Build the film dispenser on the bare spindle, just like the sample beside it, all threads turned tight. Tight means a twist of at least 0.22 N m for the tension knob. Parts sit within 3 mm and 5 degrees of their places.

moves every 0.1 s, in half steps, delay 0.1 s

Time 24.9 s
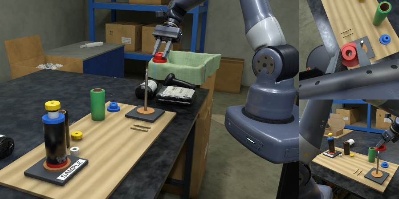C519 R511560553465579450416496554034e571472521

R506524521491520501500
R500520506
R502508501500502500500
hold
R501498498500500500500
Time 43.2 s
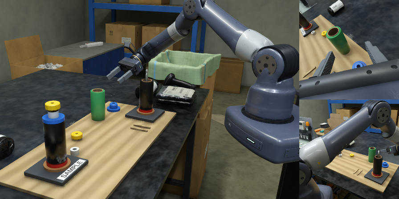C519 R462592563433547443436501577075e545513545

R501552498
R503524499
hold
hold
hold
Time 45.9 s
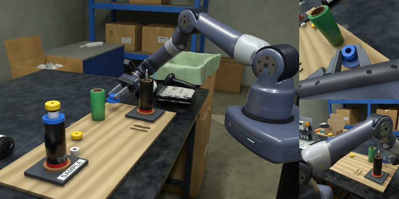C519 R461605563432547444437500577035e543522547

R520432423516480455500
R528474404524474443500
R533510397532470439500
R532526399540470441500
R533532403547470446500
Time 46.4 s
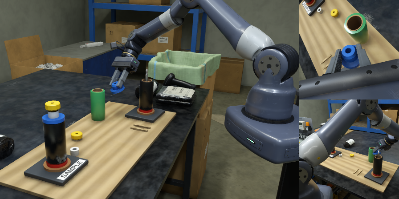C519 R467591542470579447426516566035e540499529

R534532406552468449500
R532528412554468456500
R527526416558466464500
R524522419562462471500
R521520421562458478500
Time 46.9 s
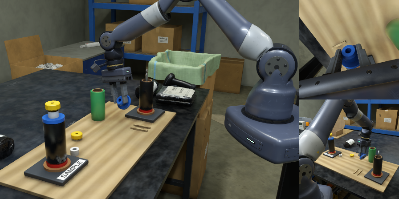C519 R475600518519598491418521553035e529494502

R520518424561456486500
R515516425559452492500
R511512426556450497500
R507512427553448504500
R503514425550444508500
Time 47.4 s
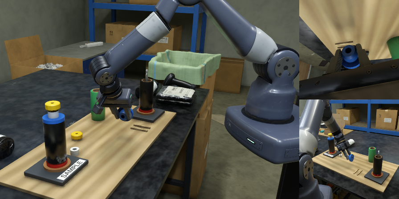C519 R479605496520581555403509523035e525496471

R500520429541446509500
R499528445529458509500
R500538475513480504500
R501542496
R501534503
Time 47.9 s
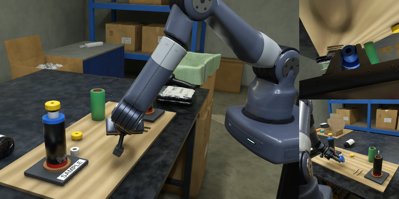C519 R479612479487559580401500484035e526505449

R501526503
R501524503
R501518503
hold
hold
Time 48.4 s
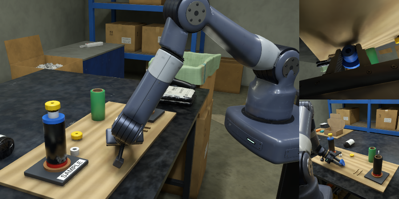C519 R479620479487559580401501484035e523511448

R502498501
hold
hold
hold
R501498504
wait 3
R502498501499500502540
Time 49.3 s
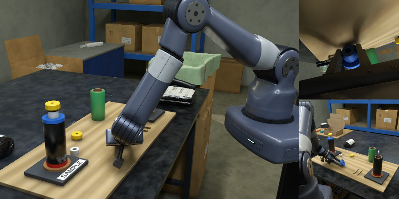C519 R479620480487559580401500484035e523511448

R502498501499500502540
R502498501500500500540
R501498503500500500533
hold
hold
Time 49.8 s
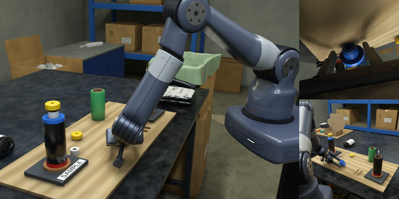C519 R479620480487559580401500484068e523511448

R502500501
hold
hold
hold
R503476490500500500504
R505450478499500497500
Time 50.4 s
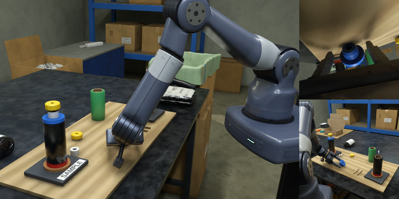C519 R479620480487559580401500484079e523511448

R510422468492508491500
R513406466481516481500
R512426481464522470500
R510456503449524463500
R505482518438524464500
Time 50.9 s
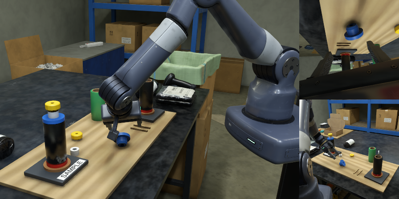C519 R482600473508574567401515495082e530496452

R503498524431520467500
R502504526426516474500
R498502525423512484500
R495498523422510494500
R493496521422510500500
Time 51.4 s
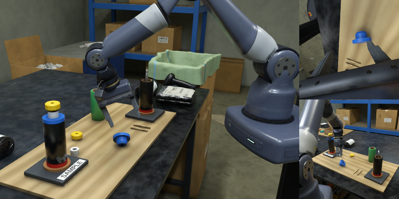C519 R482600479535594505407535490082e527493476

R491494520423510511500
R488494524424512520500
R486494523431512524500
R487502521443512528500
R491518514462510521500
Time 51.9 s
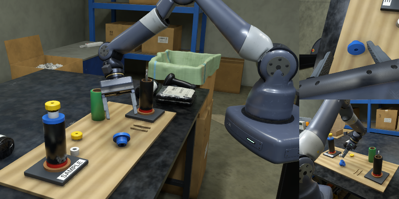C519 R478599485519578441402510482082e527496500

R498532508482506511500
R500524500492502504500
hold
hold
hold
hold
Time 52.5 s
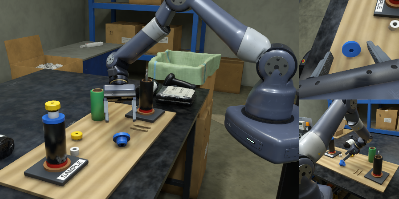C519 R477604487511571430401500485082e526502508

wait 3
R502516492
R504536487
R505548483500498500500
R505550483
R505546485
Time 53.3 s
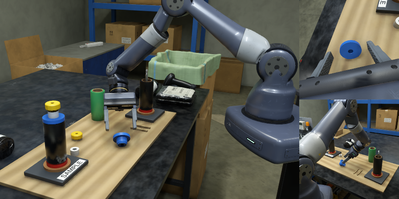C519 R478612484512571430401500484082e523506507

R506534487
R504516493
hold
hold
hold
hold
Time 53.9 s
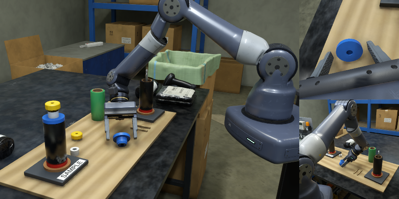C519 R479618482512571430401500484082e521510507

R500500500500500500460
R500500500499500502460
R502498501499500502460
R502498501500500500460
R503498499500500500460
R503500499500500500460
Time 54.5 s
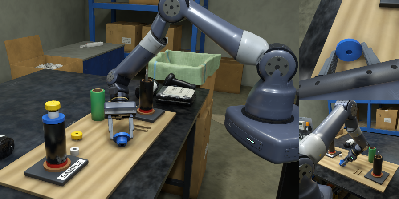C519 R478618482512570430401500484057e521510507

R503500499500500500490
R502500501500500500490
R502488501502500501490
R503468503
R505444516505496506500
R511426537510490514500
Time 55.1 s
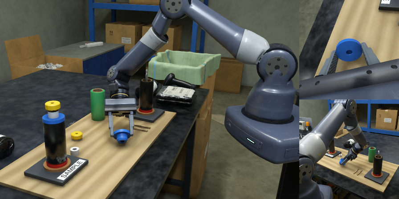C519 R479614482511571431401499483056e522508506

R519418559516484522500
R526422577523478526500
R528428589528474530500
R531428594532470531500
R531430594533470527500
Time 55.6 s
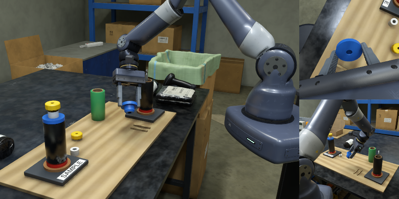C519 R485593502504585448409482464056e537488507

R529428595534470525500
R527428595536470524500
R529430595537470522500
R529428595538470520500
R529426595541470517500
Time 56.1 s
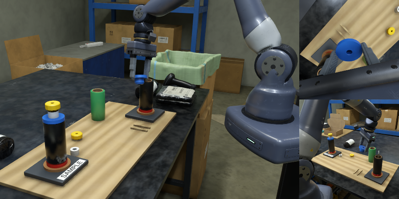C519 R492574528492597479428480433056e556472505

R525430592540470513500
R525440588539472510500
R520466569532480506500
R511502537518488502500
R504520514
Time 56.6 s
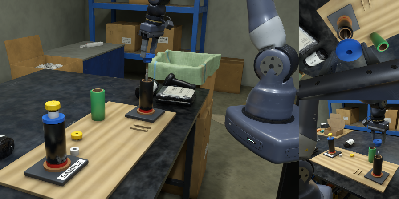C519 R499559550484598508448499415056e569465502

R501512504
hold
hold
hold
R500516500
R500532500
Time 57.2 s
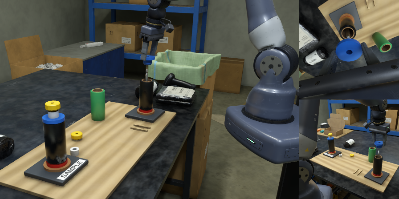C519 R499562551484598509449500414056e569466502

R500538500
R501534498
R501530498501500503500
R501530498
R503532499500500500500
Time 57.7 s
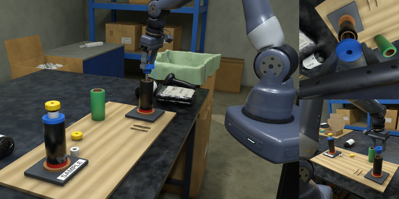C519 R498572551483598510449500414056e565468505

R500532500
R503532499
R503532499
R503530499
R503528499
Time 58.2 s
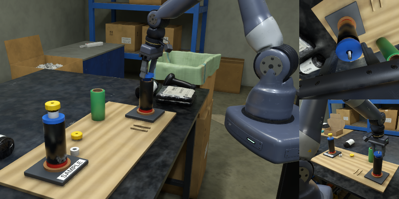C519 R498581551483598510449500414056e562470507

R503514499
hold
R503500499
hold
R503500499501500498518
hold
R503500499500500500500
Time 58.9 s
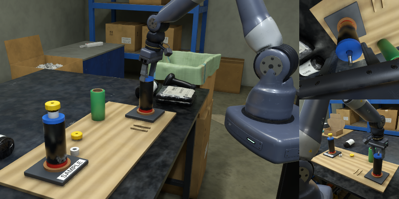C519 R498584551483598510449500414059e560471509

hold
hold
hold
R503476499
R503450497500498500500
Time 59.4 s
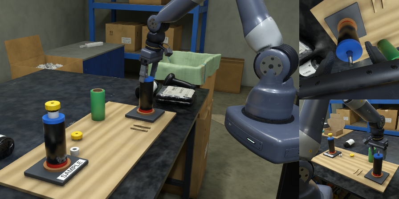C519 R499584551484598510449500414074e560471509

R500422485501494498500
R493410470499486496500
R473436439497466491500
R454474414496448486500
R440516403497440484500
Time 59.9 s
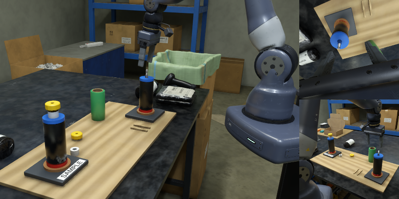C519 R495565541487599506466501406074e566466501

R438542405496440486500
R439554409497444489500
R442554410497444491500
R441556410497444491500
R438556411498446493500
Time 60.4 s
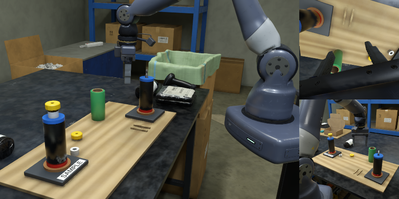C519 R478578515498600500521500402074e550474496

R440554412497448495500
R441554410499446497500
R438554411498448499500
R438556411498448499500
R439554414499450502500
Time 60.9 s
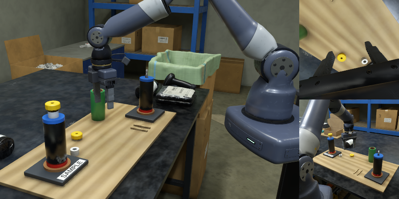C519 R461593490503600499566497425074e531488487

R439552414499452502500
R440550418499456504500
R446548426498460506500
R461534446498470506500
R474520464499480504500
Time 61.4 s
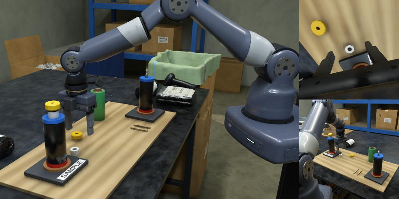C519 R445607468502600500591499459074e518507475

R486508483
R497502497499498502500
hold
hold
R502498501
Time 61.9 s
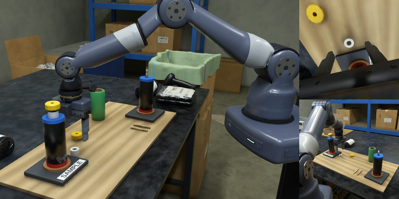C519 R442609465500600500594500465074e516511472

hold
R502506501500500500476
R502522501
R502538501
R502550501
R501546503
R501538503
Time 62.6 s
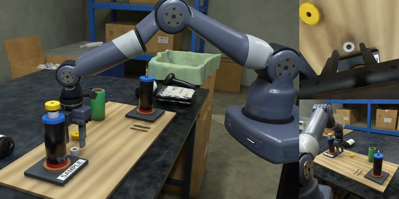C519 R442617465500600500594500465050e515516472

R502522501
R502510501
hold
hold
hold
hold
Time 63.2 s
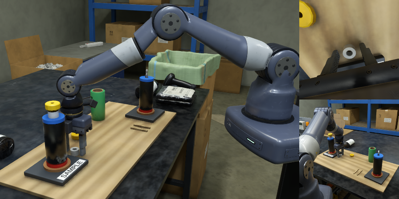C519 R442623465500600500594500465050e513519472

R502498501500500500460
R502498501500500500460
R502498501500500500460
R502498501500500500461
hold
hold
